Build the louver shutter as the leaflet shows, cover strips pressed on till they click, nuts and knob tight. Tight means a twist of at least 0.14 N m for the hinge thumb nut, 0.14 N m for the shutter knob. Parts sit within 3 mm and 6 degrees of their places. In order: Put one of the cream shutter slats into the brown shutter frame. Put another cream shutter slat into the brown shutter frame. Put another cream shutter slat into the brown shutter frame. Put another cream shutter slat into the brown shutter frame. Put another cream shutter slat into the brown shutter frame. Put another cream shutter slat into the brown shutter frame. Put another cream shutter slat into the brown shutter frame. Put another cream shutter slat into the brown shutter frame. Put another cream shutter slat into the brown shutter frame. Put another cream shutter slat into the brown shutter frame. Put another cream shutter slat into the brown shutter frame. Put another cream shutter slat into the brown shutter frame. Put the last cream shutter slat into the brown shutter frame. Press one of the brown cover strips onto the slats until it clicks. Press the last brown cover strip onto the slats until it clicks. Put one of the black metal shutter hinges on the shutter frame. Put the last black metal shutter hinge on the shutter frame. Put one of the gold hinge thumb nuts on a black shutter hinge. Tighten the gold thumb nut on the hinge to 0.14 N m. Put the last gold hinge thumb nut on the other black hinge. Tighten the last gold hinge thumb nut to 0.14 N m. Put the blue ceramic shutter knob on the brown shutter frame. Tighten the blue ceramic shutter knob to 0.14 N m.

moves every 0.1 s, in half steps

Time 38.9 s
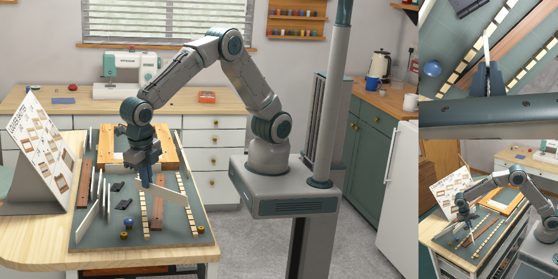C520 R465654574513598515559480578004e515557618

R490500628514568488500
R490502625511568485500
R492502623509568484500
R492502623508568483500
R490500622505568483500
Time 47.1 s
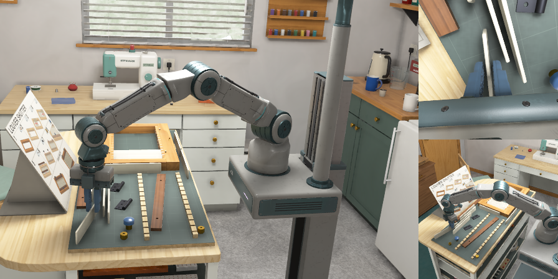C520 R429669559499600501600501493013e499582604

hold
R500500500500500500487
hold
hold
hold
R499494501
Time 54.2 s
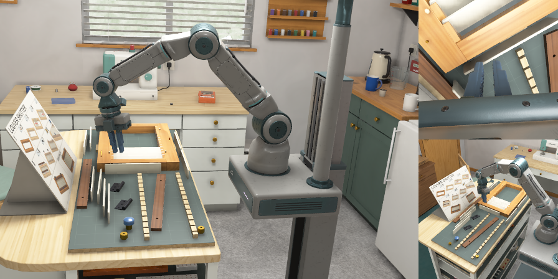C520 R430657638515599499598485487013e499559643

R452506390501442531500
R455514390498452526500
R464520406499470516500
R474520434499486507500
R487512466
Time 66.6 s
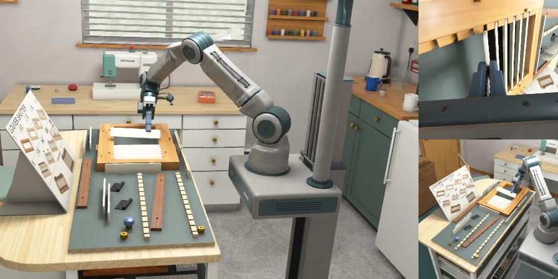C520 R449660706509571430513429431004e494573692

hold
R500500500
hold
R500502497
R503506494
R504508490
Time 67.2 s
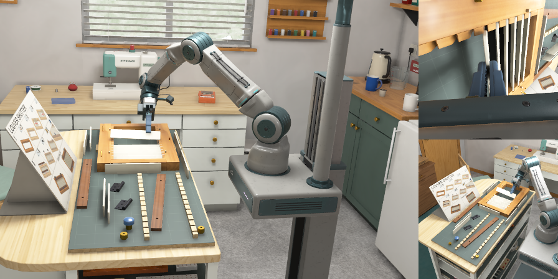C520 R449661706509571430514429430004e494573692

R504510490
R504510490
R507510493
R507508493
R505510488501498499500e492502488
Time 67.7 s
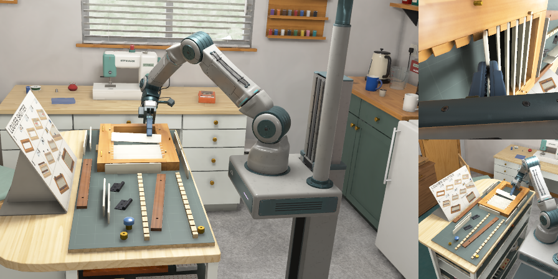C520 R450664704509571430514430430004e494572691

R504516484501496496500
R503522479503494494500
R503522479501496496500
R504518481500498497500
R502512489
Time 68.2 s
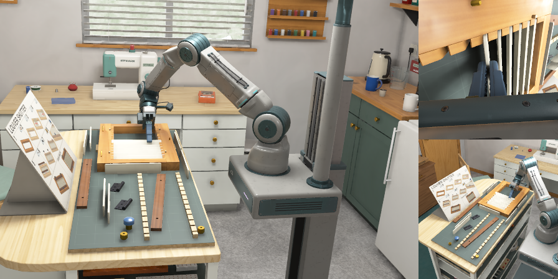C520 R451668699513571431514430430004e491574688

hold
R500500497
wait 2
R500500500
R500500500500500500510
R500500500500500500509
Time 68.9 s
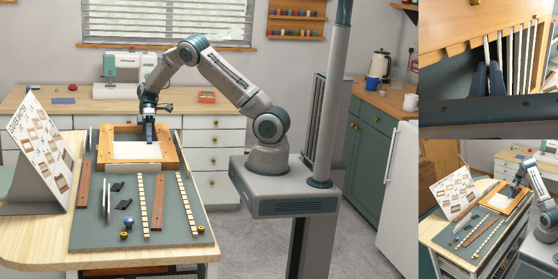C520 R451669698514571431514430430004e491574688

hold
hold
R500496503
R497476521
R491452533503498500500
R489436506507486501500
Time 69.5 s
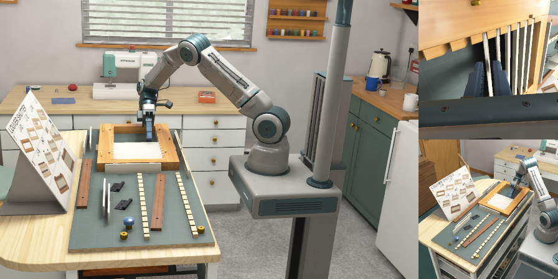C520 R450666701514571431514430430013e492573689

R489434459513470504500
R486456413520454508500
R485484390524444512500
R482502382526440513500
R479504382525440518500e511474401
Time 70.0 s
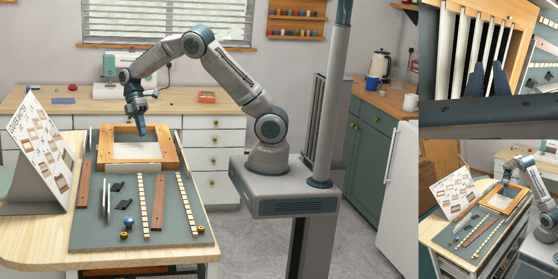C520 R446656682531583455547445431013e494564670

R477502381522440520500
R477502381521440522500
R475502381518440525500
R472502381514440526500
R470502379512440528500
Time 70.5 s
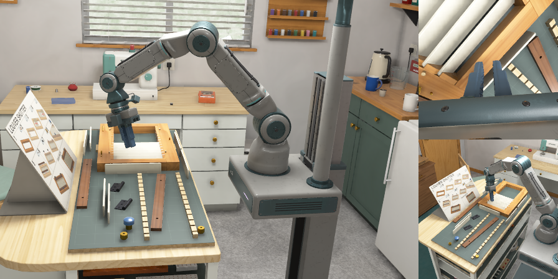C520 R439656651528595487586469460013e499558649

R470502379509440528500
R470500377505440530500
R470502374502440530500
R470506374500448527500e512506446
R472514378498458520500
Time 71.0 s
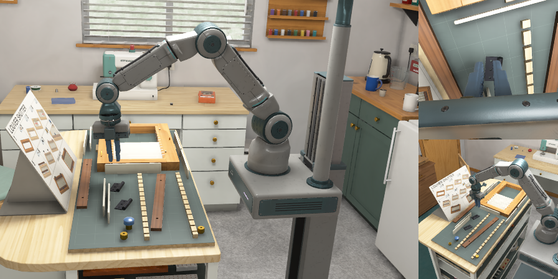C520 R431657619506600502599494509013e504558635

R477518399498474514500
R485520428
R492512465499498501500
R497504489
R500500500
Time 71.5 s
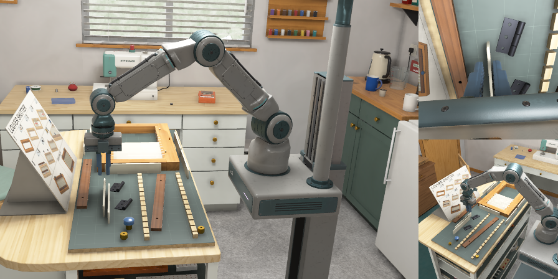C520 R427660602500600501598500521013e502562628

hold
R500504500
R501520501500502500500
R503536500500504500500
R504542498
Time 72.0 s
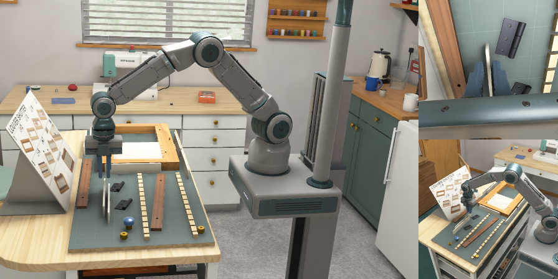C520 R428663603500600501598500520013e501563627

R501538499
R500522500
hold
hold
hold
hold
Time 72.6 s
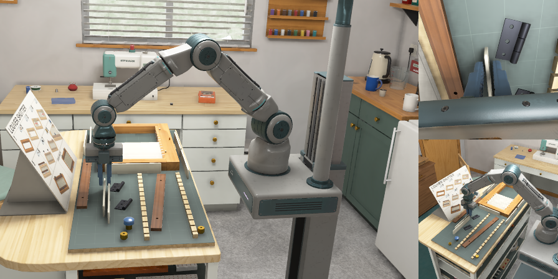C520 R428669602500600501598500519013e499565626

R500500500500500500487
hold
hold
hold
R500484500
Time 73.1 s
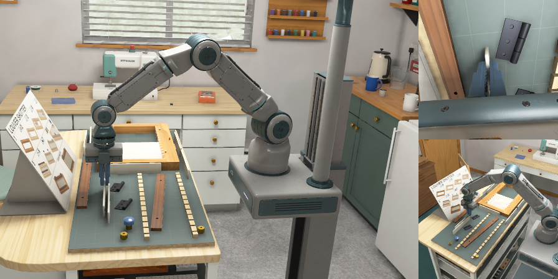C520 R428669602500600501598500519004e499565626

R500456500
R503430514501504499500
R510418539501514493500
R517436570499526486500
R522468600498538482500
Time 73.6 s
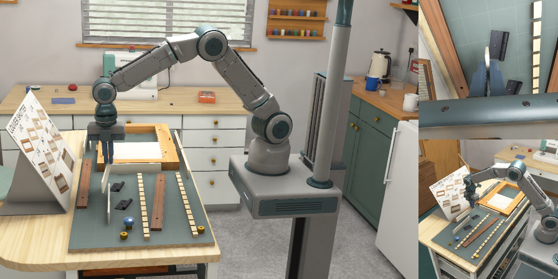C520 R430653612506600500600494507004e504559632

R527496615498544479500e497488541
R528502619498546476500
R530502618495544476500
R528502619494544478500
R527502618492546479500
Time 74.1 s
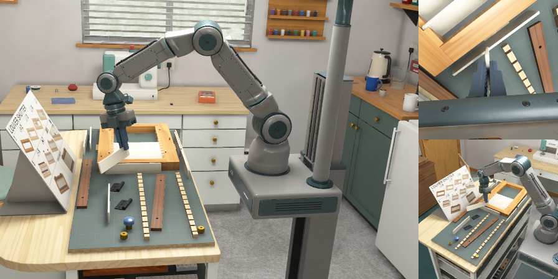C520 R438654643524597490591474468004e502557644

R527502615491546481500
R527502615488546481500
R525500617488546481500
R524502615487546482500e478518562
R521502612485544484500
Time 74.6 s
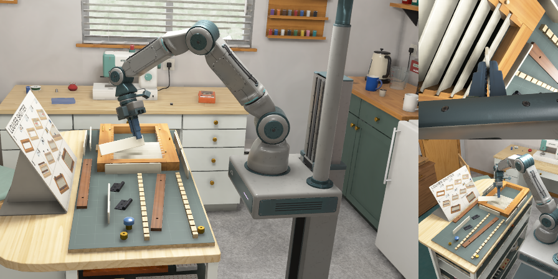C520 R445654672531590468566456439004e498559660

R521500612483544486500
R521500615480546487500
R521500615481546488500
R518502613480546489500
R518502610480546492500
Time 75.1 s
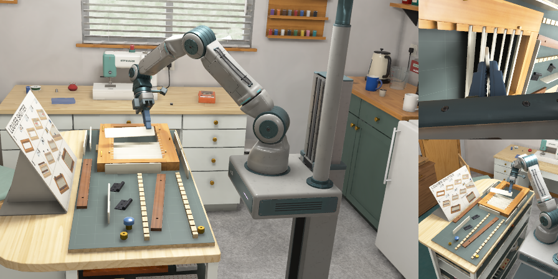C520 R450654701521579442532438428004e495566681

R518506610479546494500
R516518583483538495500e497538568
R513536534489524498500
R508536497496510499500
R504520490
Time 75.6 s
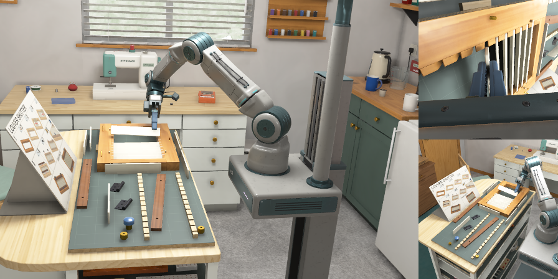C520 R454660714509571430513430430004e495574696

hold
hold
hold
R501504496
R503508491
R502510489
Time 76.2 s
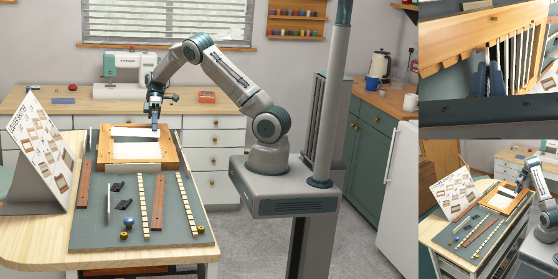C520 R454661713509571430514430430004e494573695

R502510489
R505510491
R507508493
R505510491500498500500
R502512489500496497500
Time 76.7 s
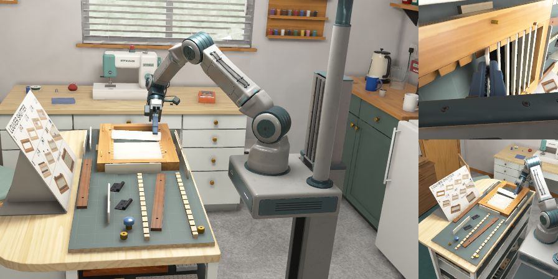C520 R455664711509571430514430430004e494573694

R504518481500496494500
R503522479501496493500
R503520479501496496500
R504516484
R503508491
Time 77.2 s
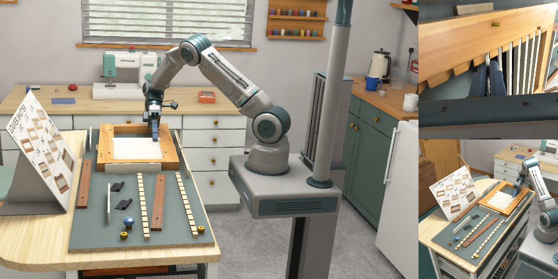C520 R455669706514571431514430430004e492575692

hold
hold
R500500500500500500510
R500500500500500500509
hold
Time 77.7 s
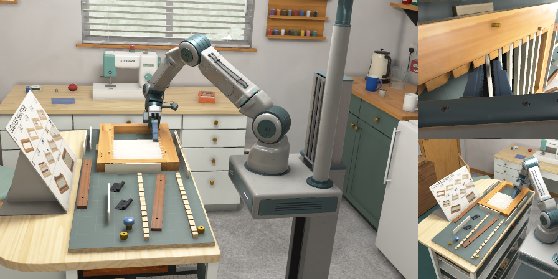C520 R455669706514571431514430430014e492575692

hold
R500496503
R495476520
R491454533500498500500
R492436506504490501500
R493432461511478502500
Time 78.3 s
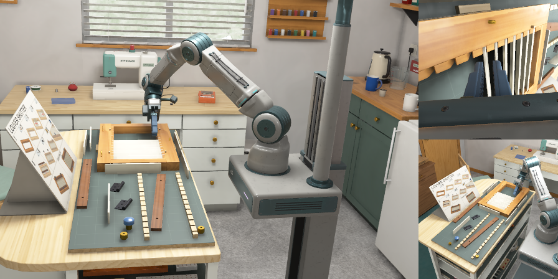C520 R454661710515572432516430430013e494573692

R493452414517466505500e511448418
R490484390520458508500
R487502382522452509500
R487502382520452511500
R487502382519452512500
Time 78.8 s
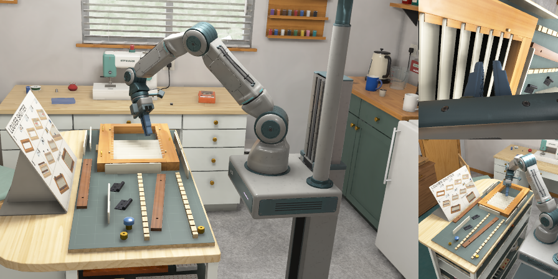C520 R451655683531583454546445430013e497561670

R486502383518454516500
R484502382516452518500
R486502380516452518500
R483502380513454518500e523486426
R482502379512454519500
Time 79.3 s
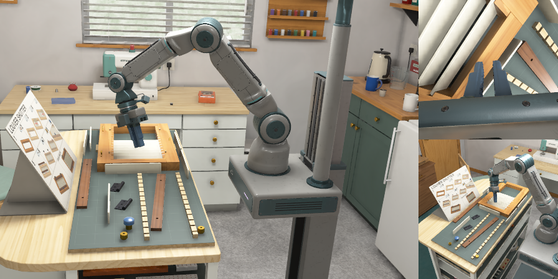C520 R447656653531593481579464450013e502555651

R480502380509454522500
R479502379508452524500
R479500379506452522500
R479500376505454524500
R479500376502454524500
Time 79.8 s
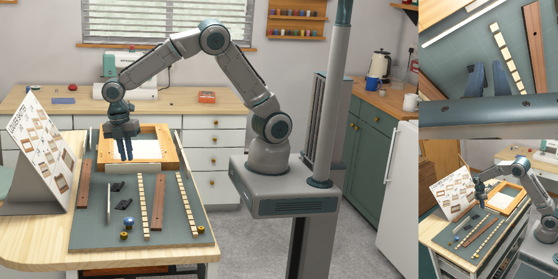C520 R442656624518598497597482482013e507555636

R480500375501454523500
R480508375498460520500
R480516380498468517500
R484518403499482510500e494530451
R489518430499492504500
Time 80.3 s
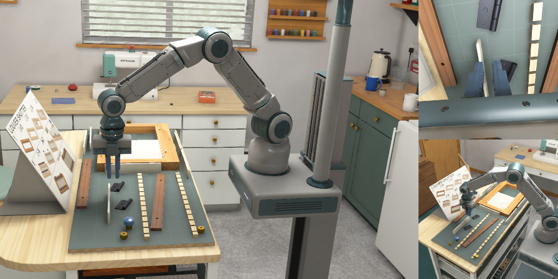C520 R437658593501600501599499517013e507560623

R496512463
R500504489
hold
hold
R496520502
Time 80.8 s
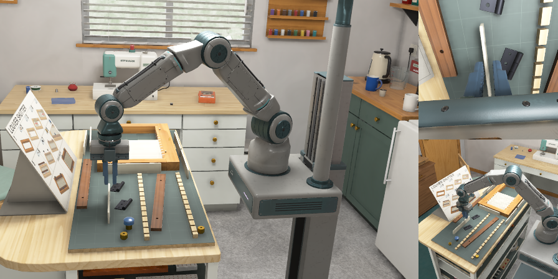C520 R436660586500600501598500518013e506562621

R492538503500498500500
R493546504
R497536503
R501520501
hold
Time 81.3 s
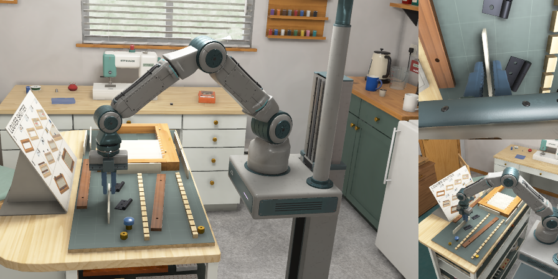C520 R435669586500600501598500519013e503566620

R500502500
hold
R500500500500500500487
hold
hold
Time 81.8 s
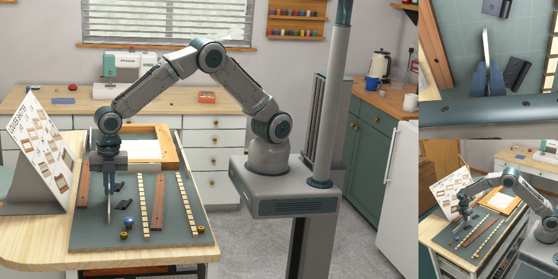C520 R435669586500600501598500519004e503566620

hold
R500494500
R500468500
R500438506500502500500
R502420530500510497500
